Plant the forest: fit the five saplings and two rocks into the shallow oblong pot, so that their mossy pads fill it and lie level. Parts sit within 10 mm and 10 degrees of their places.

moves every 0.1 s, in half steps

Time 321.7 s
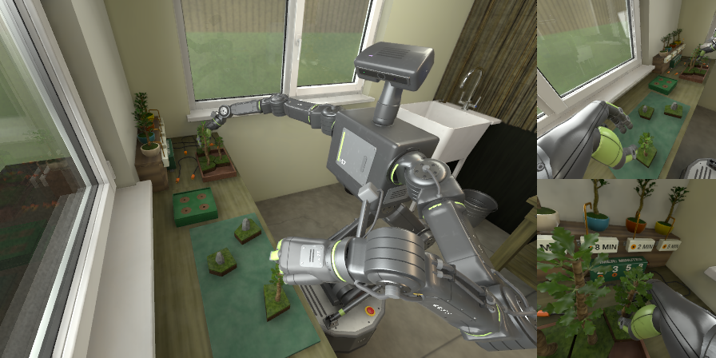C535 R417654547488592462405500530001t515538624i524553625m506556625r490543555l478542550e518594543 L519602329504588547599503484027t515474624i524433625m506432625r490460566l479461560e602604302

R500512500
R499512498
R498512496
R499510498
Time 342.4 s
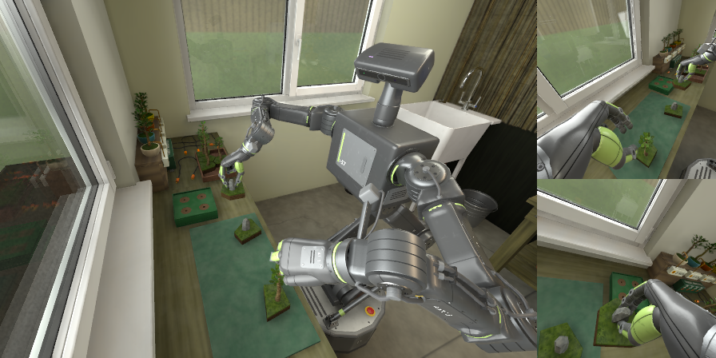C535 R470632435497598481400499509013t514532624i524560626m506561624r490543556l478542551e498590519 L519602329504588547599503485027t515474624i524433625m506432625r490460566l479461560e602605301

R507490607500498500500
R505490608500498500500
R505490608502498499500
R504492609
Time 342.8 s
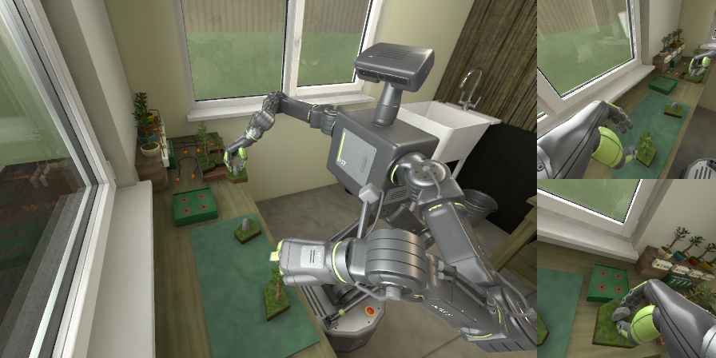C535 R471631459497598481400499508013t515532624i524561626m506560624r490543556l478542551e515590541 L519602329504588547599503484027t515474624i524433625m506432625r490460566l479461560e602605301

R502494606500498500500
R501494608
R500494606501498502500
R500496606
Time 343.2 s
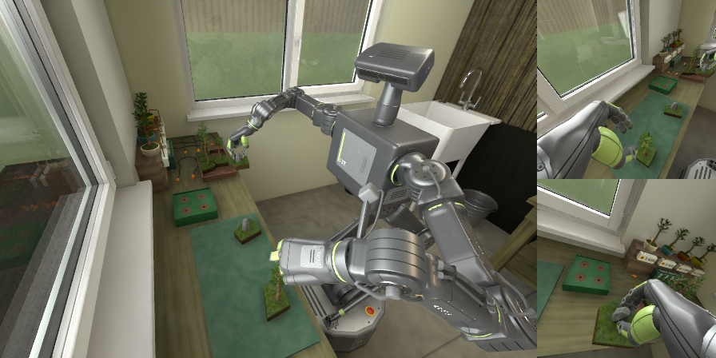C535 R471630482497598481400498506013t515532624i524561626m506560624r490543556l478542551e538588555 L519602329504588547599503484027t515474624i524433625m506432625r490460566l479461560e601605302

R498496607500498500500
R495498605500498500500
R493500606t504524491i497482493m500491496e572500516
R490502605503498501500e559504509
